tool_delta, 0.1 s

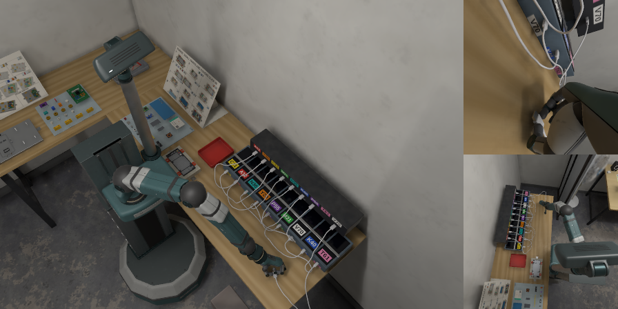R 143 1700 518, 8 87 -49, 99 0 15, 4, tips 18 33 106, 19 60 108, 7 44 69. Base. Camera 1703, -2 82 57, 100 3 0

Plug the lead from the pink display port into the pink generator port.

R495500491500500500496t500502499i501496498m500500497 B500500500
